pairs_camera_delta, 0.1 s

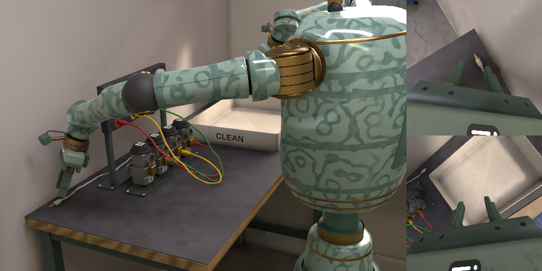R 209 -212 1690, -26 71 65, 78 -24 58, 45. L -386 144 1324, -34 92 20, -34 -32 89, 46. Camera 628, -4 -94 -34

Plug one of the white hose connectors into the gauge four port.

R: position x=+0 y=+0 z=+1 | L: position x=-11 y=+18 z=+17 rotation rx=-0.6 ry=-0.5 rz=+1.2
